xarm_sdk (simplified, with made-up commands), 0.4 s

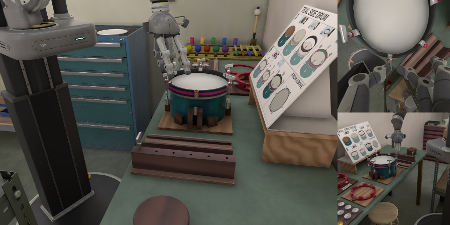R 393 268 205, 14 -6 -99, 91 -38 16, 12, tips 0 -19 175, 30 97 176, 0 17 177, -30 99 175. Base. Camera 954 -342 468, -59 65 -47, 75 66 -2
arm.set_servo_cartesian([392.5, 267.6, 204.8, 171.1, -0.1, 67.6])
arm.set_gripper_position(70)
arm.move_thumb(0.0, -19.1, 175.4)
arm.move_index(30.3, 97.0, 175.7)
arm.move_middle(0.0, 16.7, 177.5)
arm.move_ring(-30.3, 98.8, 175.1)
base.move(0.0, 0.0, 0.0)

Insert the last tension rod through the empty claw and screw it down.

arm.set_servo_cartesian([420.7, 209.9, 220.3, 171.8, 0.2, 83.3])
arm.set_gripper_position(81)
arm.move_thumb(0.0, -20.3, 175.4)
arm.move_index(30.3, 120.4, 161.3)
arm.move_middle(0.0, 17.1, 176.9)
arm.move_ring(-30.3, 120.3, 160.8)
base.move(-0.1, 0.0, 0.0)
